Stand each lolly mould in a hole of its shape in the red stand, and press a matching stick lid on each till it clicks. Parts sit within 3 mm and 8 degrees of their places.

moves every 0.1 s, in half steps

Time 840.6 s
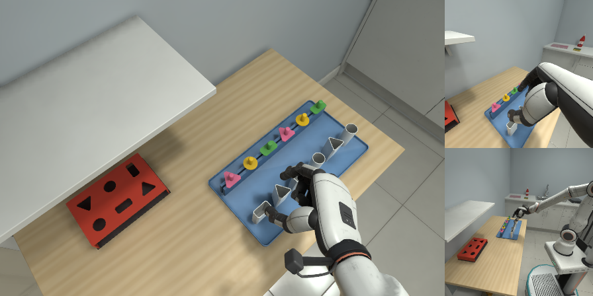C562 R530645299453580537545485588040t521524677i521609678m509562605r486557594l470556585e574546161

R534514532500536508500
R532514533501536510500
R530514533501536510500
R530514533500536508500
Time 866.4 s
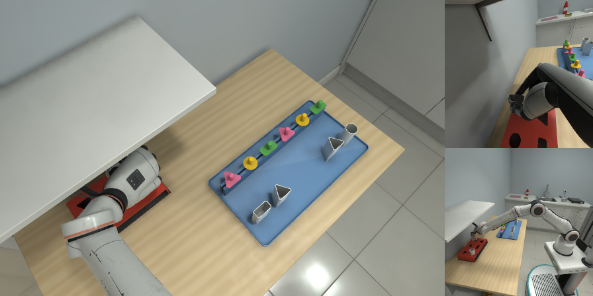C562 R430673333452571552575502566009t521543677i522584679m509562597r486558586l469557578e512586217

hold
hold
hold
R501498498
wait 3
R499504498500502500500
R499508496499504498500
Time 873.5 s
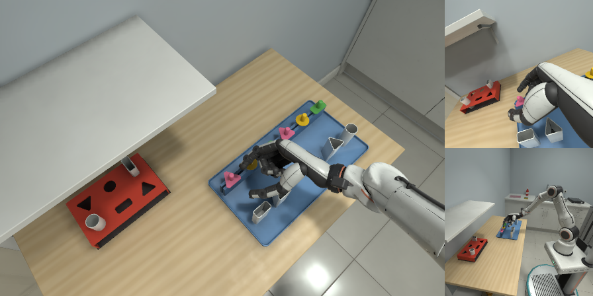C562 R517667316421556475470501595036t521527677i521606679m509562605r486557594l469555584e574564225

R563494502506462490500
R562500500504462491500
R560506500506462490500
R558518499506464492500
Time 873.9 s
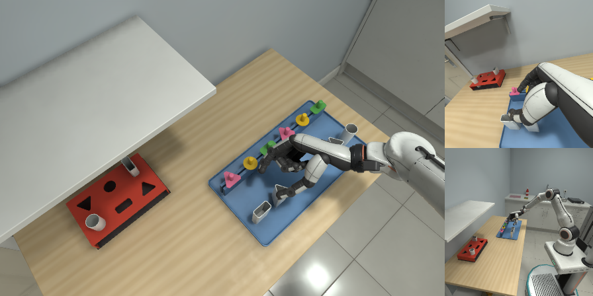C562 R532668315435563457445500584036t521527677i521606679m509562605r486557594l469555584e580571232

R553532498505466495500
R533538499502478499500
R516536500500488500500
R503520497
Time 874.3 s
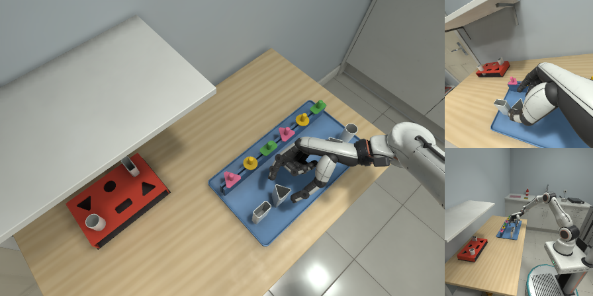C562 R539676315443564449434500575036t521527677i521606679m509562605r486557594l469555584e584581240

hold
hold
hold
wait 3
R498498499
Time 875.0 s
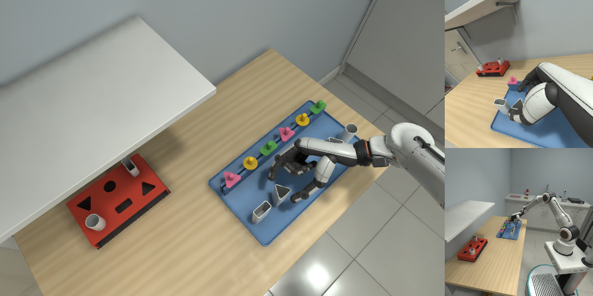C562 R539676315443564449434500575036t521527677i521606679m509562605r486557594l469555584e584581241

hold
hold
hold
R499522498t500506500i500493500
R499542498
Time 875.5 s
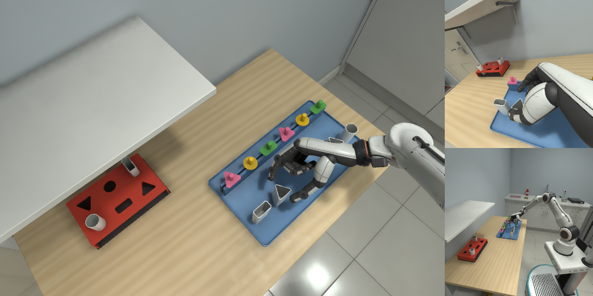C562 R538678315443564449434500575034t521528677i522604679m509562605r486557594l469555584e584582241

R499546498t500506500i500493500
R500534500t500505500i499493500
R499516498t500505500i499493500
R499504498t500505500i500492500
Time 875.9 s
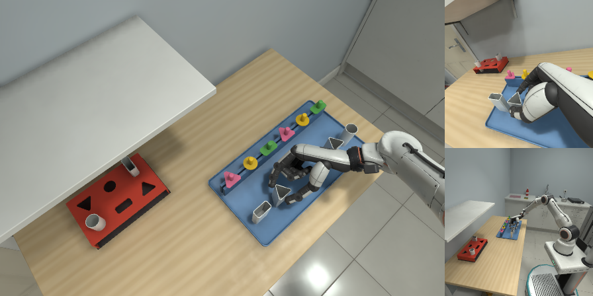C562 R538686315442564448434500575022t521535677i521595679m509562605r486557594l469555584e585586244

Rt500505499i501492499
Rt500503499i500495498r500500499
Rt500504499i500495498m500500496r500501497l501501497
Rr500500496l501501496
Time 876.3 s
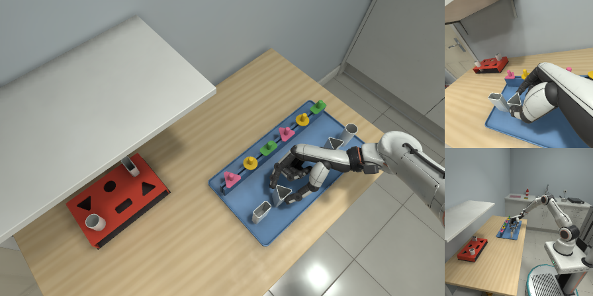C562 R538686315443564449434500575020t521536677i521592678m509562605r486557593l470556583e585586244

R501494498m500500495r500500496
R501478498m500500496r500501496l500501497
R499456498
R499426498m500500497r500501498
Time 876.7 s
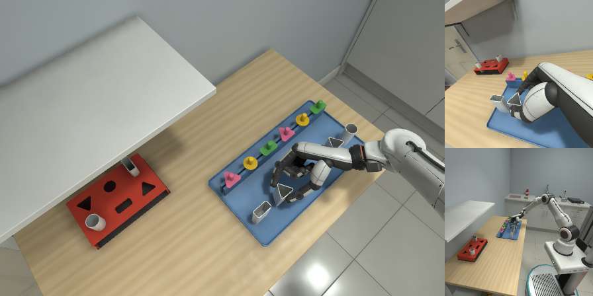C562 R538681315443564449434500575020t521536677i521592678m509562599r486558588l469557579e584583242

R497406497500502500500
R481398491501506502500
R459408484499510502500
R430434477495516505500
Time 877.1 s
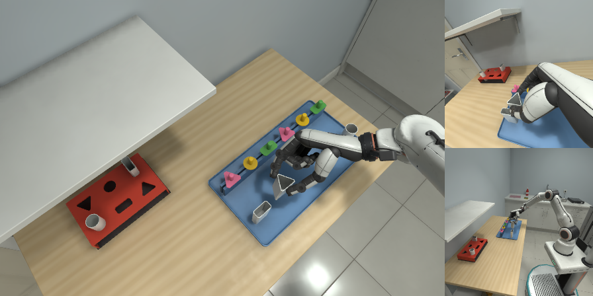C562 R534661314440564452437500578020t521536677i521592678m509562597r486558587l469557579e581572233

R409464470492522508500
R398490467490524511500
R394504468493526512500
R395514472493528514500
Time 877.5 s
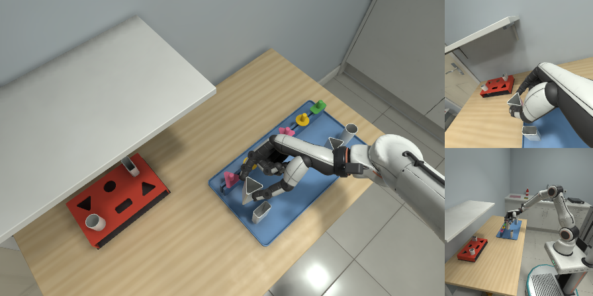C562 R512657308428556460452501588020t521536677i521592678m509562597r486558587l469557579e573563224

R395516472495526512500
R396516474496526509500
R394516476496526509500
R393514481498526507500
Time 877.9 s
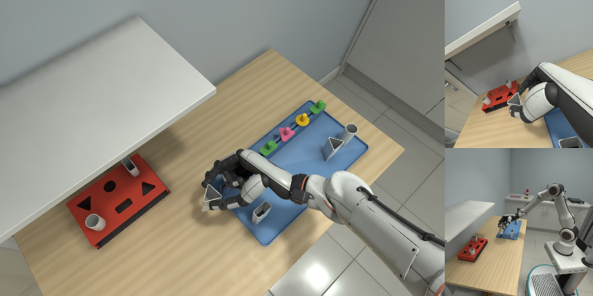C562 R489660304417549472469501595020t521536677i521592678m509562597r486558587l469557579e564560218

R393514485499526504500
R389514486500526500500
R390514490501526498500
R388510493501526496500
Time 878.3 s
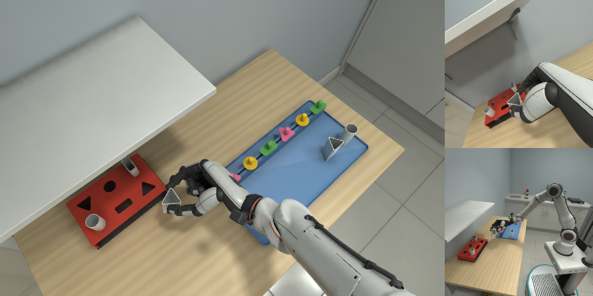C562 R465663303413548488487501599020t521536677i521592678m509562597r486558587l469557579e553559214

R389510495500526492500
R394508497501524489500
R398508498501522489500
R409508501502518491500
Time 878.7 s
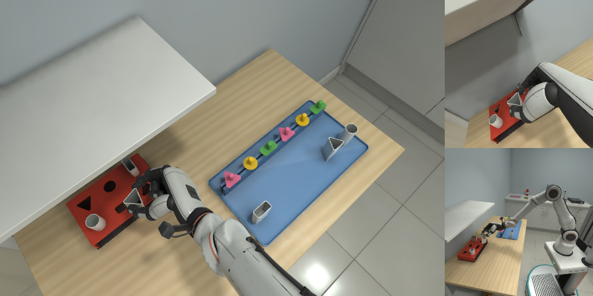C562 R442666303416554502503502600020t521536677i521592678m509562597r486558587l469557579e541561211

R422506502500516492500
R430506502500516492500
R436504502500514494500
R439504504500512494500
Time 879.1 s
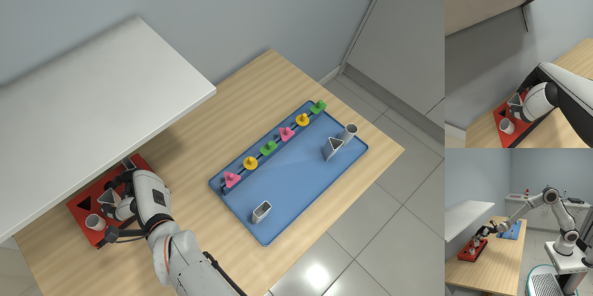C562 R426668304419558510514502599020t521536677i521592678m509562597r486558587l469557579e532565210

R443504505500512494500
R445502502500512494500
R445504502498512494500
R441504503499512496500
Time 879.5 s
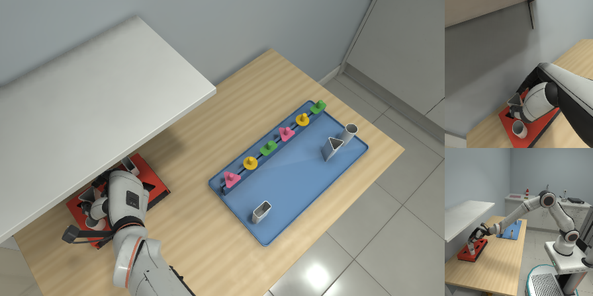C562 R414669305423562516522503597020t521536677i521592678m509562597r486558587l469557579e523570210

R439506504499512496500
R445508502499512496500
R457512503499510498500
R471512501500506500500
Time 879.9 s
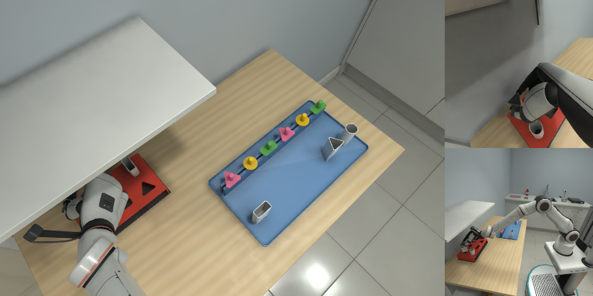C562 R402671306426564521530503595020t521536677i521592678m509562597r486558587l469557579e515578210

R486506502500504500500
hold
hold
R504498499
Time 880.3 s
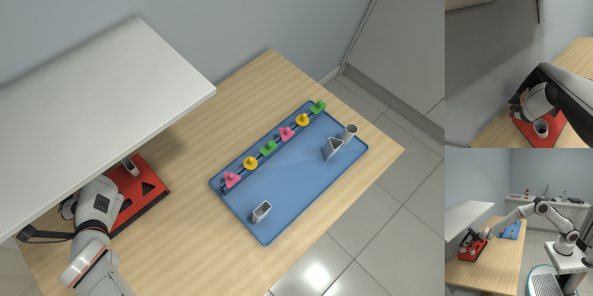C562 R400672307427564522531503595020t521536677i521592678m509562597r486558587l469557579e513579210

hold
hold
R504496501
hold
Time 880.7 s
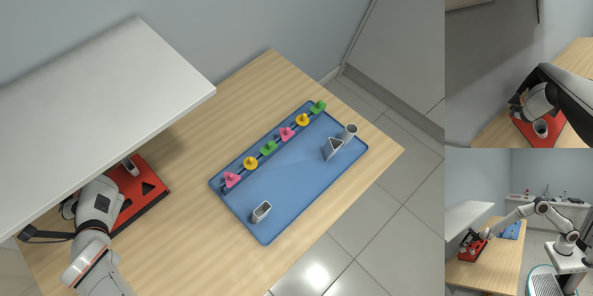C562 R400672307427564522531503595020t521536677i521592678m509562597r486558587l469557579e513579210

hold
R502498499
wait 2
R502502501500498500500
R502506501498496501500
R502508501
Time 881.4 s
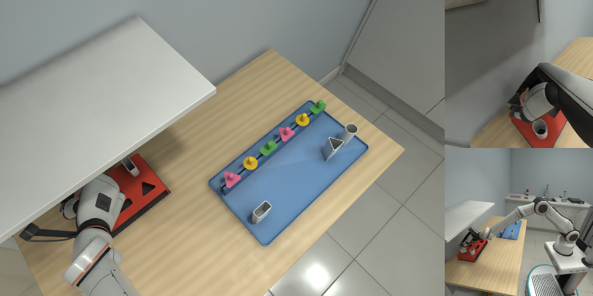C562 R400673307426564521530503595020t521536677i521592678m509562597r486558587l469557579e513580211

R502508501
R502508499
R502508499
hold
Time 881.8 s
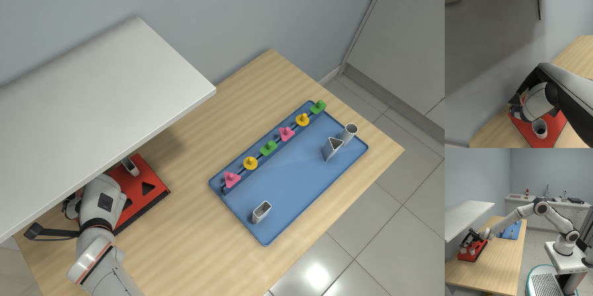C562 R400675307426564520530504595020t521536677i521592678m509562597r486558587l469557579e513581212

R502500499
hold
hold
R502524499
R502548499
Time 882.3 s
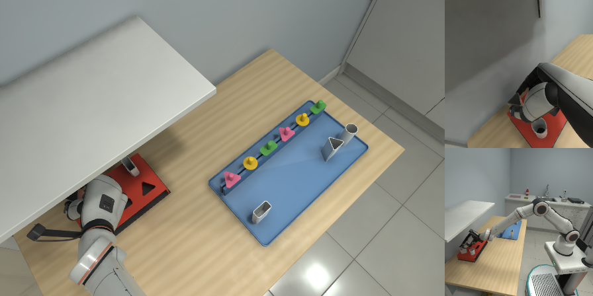C562 R401679307426565520530504595020t521536677i521592678m509562597r486558587l469557579e512582212

R502552499
R502534499501500502500
R503514497
hold
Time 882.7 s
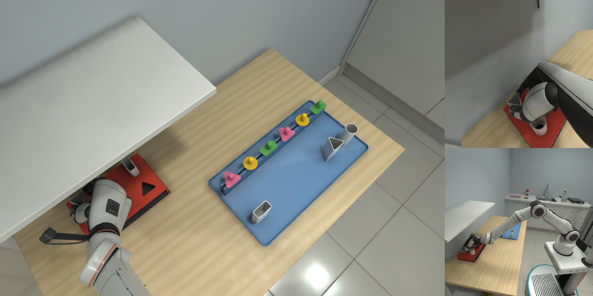C562 R400686307426564520530504595020t521536677i521592678m509562597r486558587l469557579e510586214

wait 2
Rt501504499i500497499
Rt500501500i500499500
R502494499t500499500i500501500
R504490499t500498500i500501500
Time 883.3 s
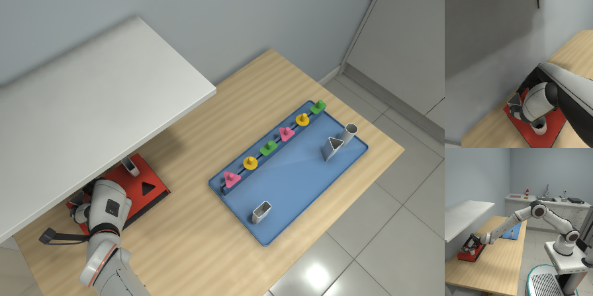C562 R400685307426564520530504595021t521535677i521593678m509562597r486558587l469557579e510585214

R508476498t500498500i500502500
R517462495500502500500t500498500i500503500
R547454483500506500500t500495500i500507500m500500501r500500501l500500501
R577460471500508500500t500494500i500509500m500500503r500500503l500500502
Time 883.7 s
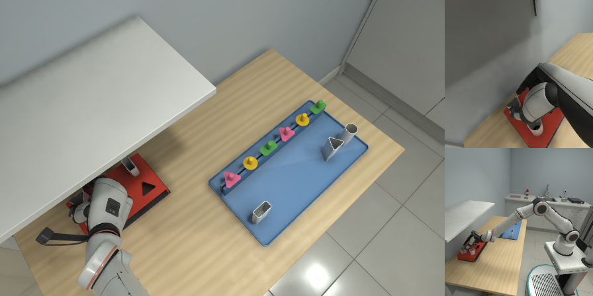C562 R405679306426564522532504595027t521532677i522597678m509562597r486558587l469557579e514579211

R597470468500512500500t500497500m500499505r500498504l501498504
R604482472500514500500m500499505r500499504l501498504
R609490481500516500500m500500503r500500503l501499503
R612494493499518498500m500501503r500500502
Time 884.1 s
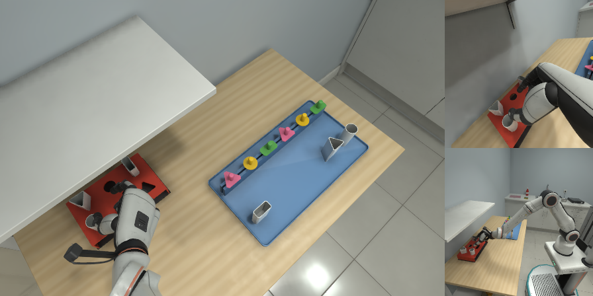C562 R427674300429563530541503591033t521529677i522604678m509561603r486557592l470555583e524566205

R613494503499520498500l500500501
R608496510499522498500
R610498518500524500500
R606498525500524500500
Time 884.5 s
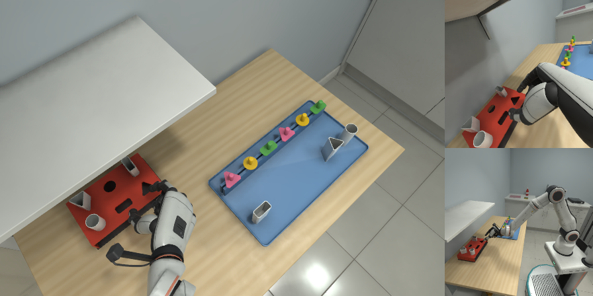C562 R451673302434563541555503584033t521529677i522604678m509562605r486557593l470555584e533560202

R606500532499524498500m500500501
R605500536499524498500
R603500539499524498500
R604502541499526498500
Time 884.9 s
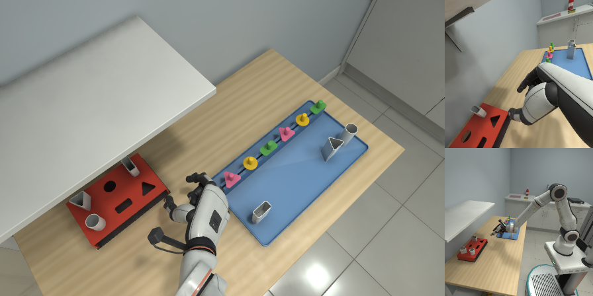C562 R474673310442564551568503573033t521529677i522604678m509562605r486557593l470555584e539557202

R602502541502526499500
R600502542502526499500
R603500543501526498500
R600500542499526498500
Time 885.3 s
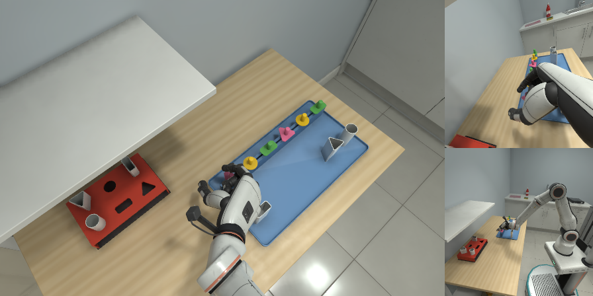C562 R496673320453564561580503560033t521529677i522604678m509562605r486557593l470555584e544557205

R602500541500528500500
R600500542502526499500
R601500543501526498500
R600500542499526498500r500500501
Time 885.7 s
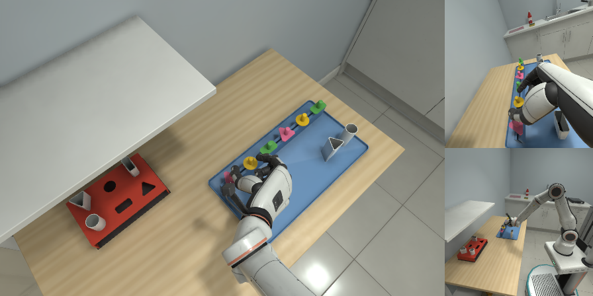C562 R518674329465564568590502544033t521529677i522604678m509562605r486557593l470555584e548558209

R600500542499526498500
R598500542501526498500
R601502543502526499500
R601500543502526499500
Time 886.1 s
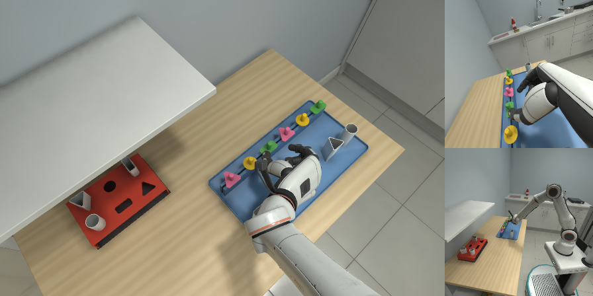C562 R540674339478564573596502527033t521529677i522604678m509562605r486557594l470555584e552560215

R600500542499526498500
R600500542499526498500
R598502542501526498500
R601500543501526498500
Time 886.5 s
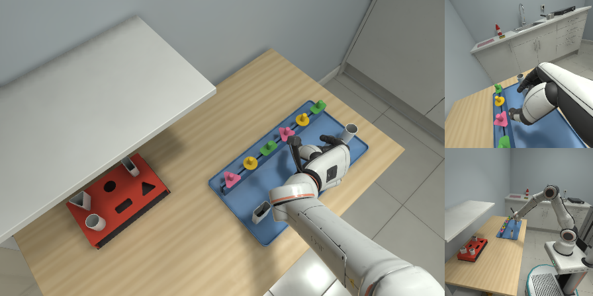C562 R563674348492564576600502509033t521529677i522604678m509562605r486557594l470555584e556564222

R598500542499526498500
R598498542500526500500
R594500541502526499500
R586502537501522498500
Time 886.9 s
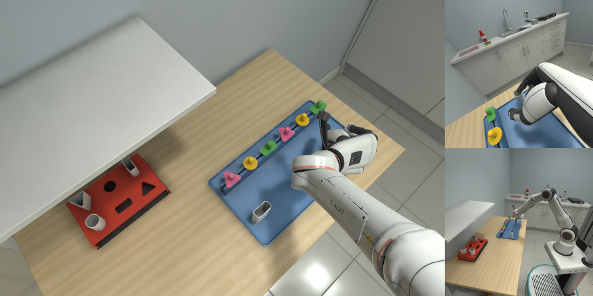C562 R585675357506565576600502491033t521529677i522604678m509562605r486557594l470555584e561569231

R563506527501516498500
R541508516502512499500
R518506506
hold
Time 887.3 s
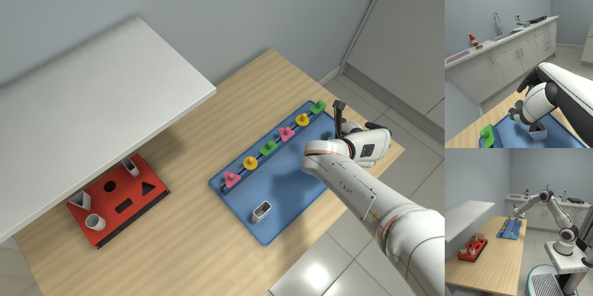C562 R595677362513564576598501482033t521529677i522604678m509562605r486557594l470555584e563574236

hold
hold
hold
hold
R497498497
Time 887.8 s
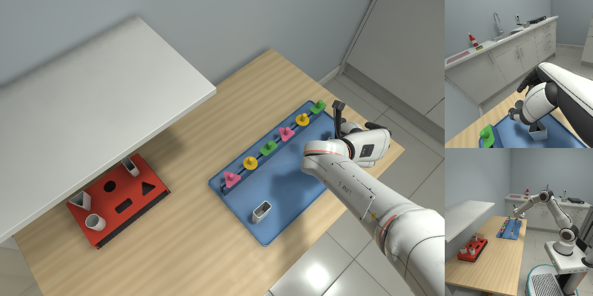C562 R595677362513564576598501482033t521529677i522604678m509562605r486557594l470555584e563574236

hold
hold
hold
R499522496t500506500i500494500
R499544496
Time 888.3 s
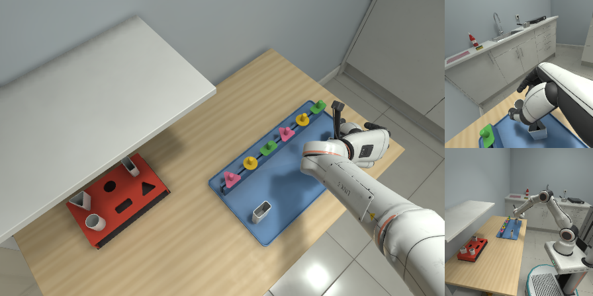C562 R595678361513564576598501482031t521530677i522603678m509562605r486557594l470555584e563575237

R499546498t500506500i500494500
R499532498t500505500i500494500
R501516496t500505500i500494500
Rt500505500i500494500
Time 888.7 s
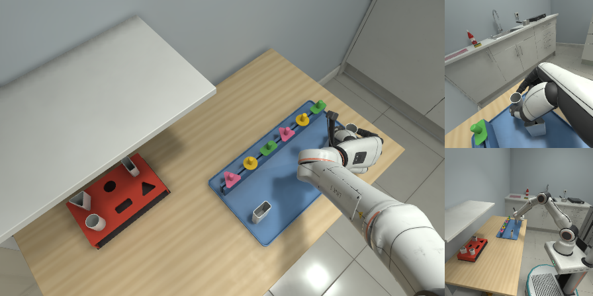C562 R595686361513564576598501482019t521538677i522595678m509562605r486557594l470555584e562579240

Rt500505500i500494500
Rt500502499i500496499m500500499r500501499
Rt500503498i500495498m500500496r500501497l501501497
Ri500496498m500499495r500500496l501501496
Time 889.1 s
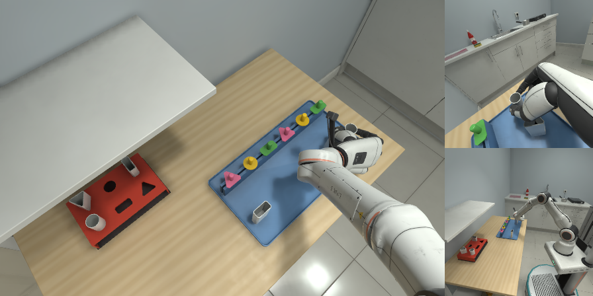C562 R595686361513564576598501482018t521538677i522592678m509562604r486557593l470556584e562579240

R499494498t500505499i500497499m500500495r499500496
R499478498t500504500m500500496r499500496l500501497
R499456498
R499428498m500500498r500501497l500500498
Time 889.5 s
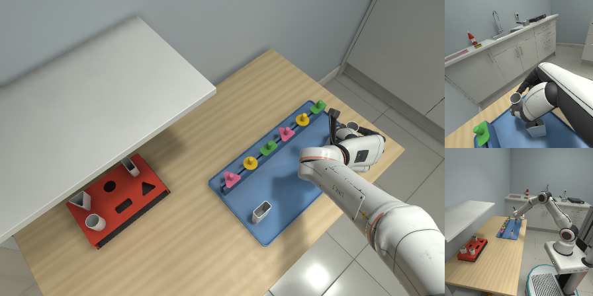C562 R595682361513564576598501482018t521538677i521592678m509562598r486557588l470557579e562577238

R499406498
R497392497
R492392492498498501500
R472402481498492499500
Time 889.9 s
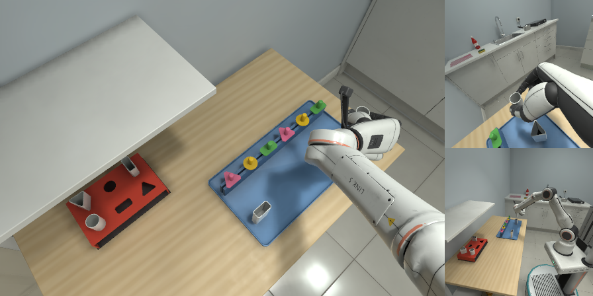C562 R593661361513564576598501483018t521538677i521592678m510562597r486558586l469557578e563567228

R451416470499488498500
R429448459502484499500
R415476452502480499500
R407498448500478500500
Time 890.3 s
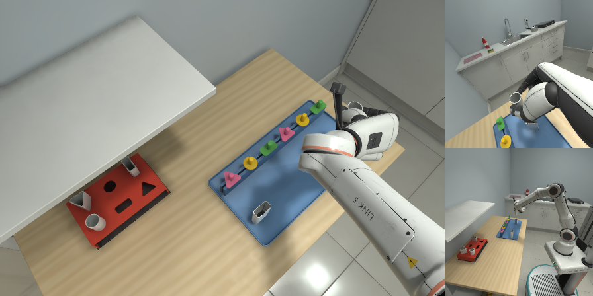C562 R579649353504564577600500494018t521538677i521592678m510562597r486558586l469557578e561558216

R406506449501478502500
R407512448501478502500
R405514447500476500500
R407512448500476500500
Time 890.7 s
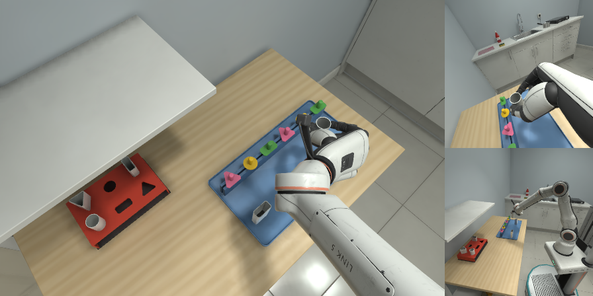C562 R558650342492564577599500510018t521538677i521592678m510562597r486558586l469557578e558554206

R407512448499476502500
R406512449499476502500
R406512449500476500500
R408512450500478500500
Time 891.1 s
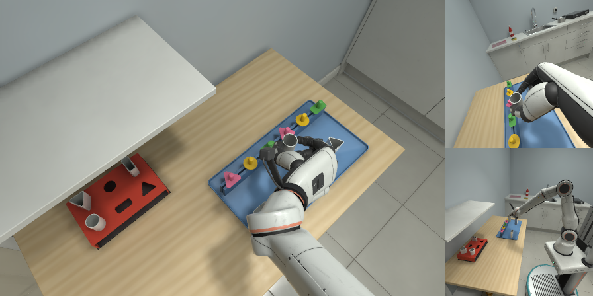C562 R537653331479564574596500527018t521538677i521592678m510562597r486558586l469557578e556552199

R406514449499476502500
R406512451499476502500
R408512450499476502500
R406512449500476500500
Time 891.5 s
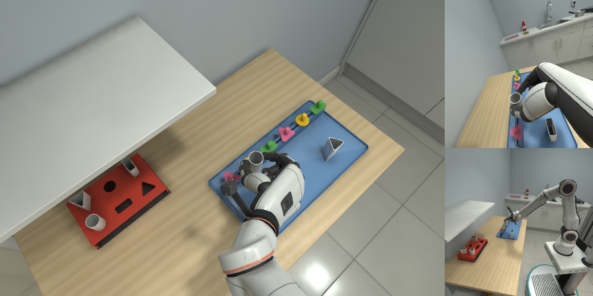C562 R516655321467564570591501542018t521538677i521592678m510562597r486558586l469557578e554551195

R406512451500476500500
R409512452499476502500
R409512452499476502500
R405512453499476502500
